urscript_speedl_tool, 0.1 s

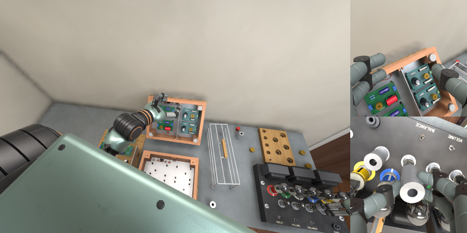R 642 703 24, -4 100 1, -98 -3 -21, 18, tips 0 -16 144, 12 18 146, -12 19 146. L -16 488 402, 57 38 73, 76 10 -64, 59, tips 0 39 146, 12 -37 147, -12 -37 147. Base. Camera 1681, 0 83 56, 100 0 0

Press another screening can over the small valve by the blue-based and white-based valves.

speedl(in_tool([-0.003, 0.002, 0.050, 0.00, 0.00, 0.00]), a=5) # right
rq_move(249) # right
set_thumb([0.000, 0.000, 0.000]) # right
set_index([0.000, 0.000, 0.000]) # right
set_middle([0.000, 0.000, 0.000]) # right
speedl(in_tool([0.000, -0.001, 0.003, 0.00, 0.00, 0.00]), a=5) # left
rq_move(135) # left
set_thumb([0.000, 0.000, 0.000]) # left
set_index([0.000, 0.000, 0.000]) # left
set_middle([0.000, 0.000, 0.000]) # left
set_base([0.000, 0.000, 0.00])
